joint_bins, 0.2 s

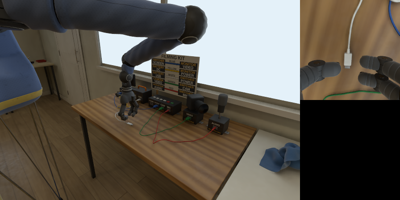R joints 82 59 -111 124 -68 -19 157, 535 -335 51, 1 0 -100, 100 -9 1, 29, tips 0 -26 159, 15 25 160, -15 25 160. Torso joints 820. Base. Camera -228 -840 540, 84 39 -38, 42 -91 -1

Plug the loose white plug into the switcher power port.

127 127 128 127 128 127 128 49 128 128 128 128 128 128 128 128 128 128 128 128 128
